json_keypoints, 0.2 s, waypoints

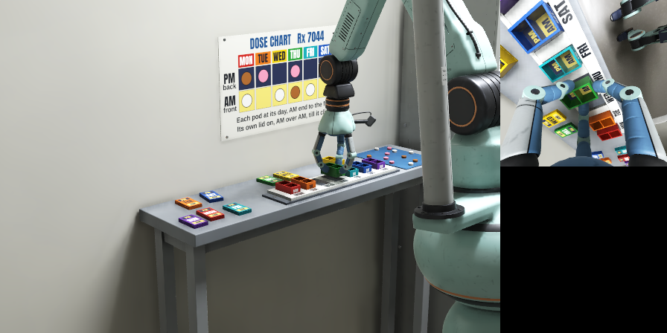R 402 -31 896, 1 0 -100, -52 85 0, 32, tips 0 -24 146, 20 12 145, -22 13 146. Base. Camera -861 1261 1416, 75 -60 -28, -63 -78 -2
{"arm": {"points": [401.0, -30.5, 1016.0, 415.6, -52.9, 896.1, 388.4, -8.1, 895.9], "thumb": [0.0, -24.1, 146.0], "index": [19.8, 11.9, 145.5], "middle": [-21.9, 12.8, 145.9]}, "base": [0.0, 0.0, 0.000]}

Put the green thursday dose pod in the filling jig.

{"arm": {"points": [401.0, -30.5, 1014.0, 411.8, -46.7, 894.1, 392.2, -14.4, 893.9], "thumb": [0.0, -14.4, 141.9], "index": [9.8, 6.3, 141.0], "middle": [-9.9, 4.0, 140.6]}, "base": [-0.1, 0.0, 0.000]}
